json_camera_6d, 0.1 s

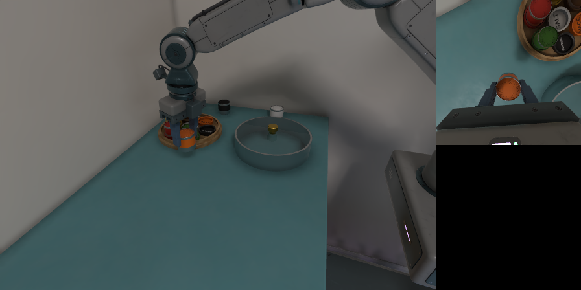R -86 -23 622, -4 78 62, 63 -46 63, 49. Base. Camera 1294, -5 -83 -55
{"arm": {"position": [-0.086, -0.023, 0.622], "rotation": [-0.778, -0.412, 0.474, 0.627, -0.464, 0.626], "gripper": 0.049}, "base": [0.000, 0.000, 0.000]}

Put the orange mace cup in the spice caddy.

{"arm": {"position": [-0.077, -0.059, 0.670], "rotation": [-0.692, -0.468, 0.550, 0.722, -0.419, 0.551], "gripper": 0.039}, "base": [0.000, 0.000, 0.000]}
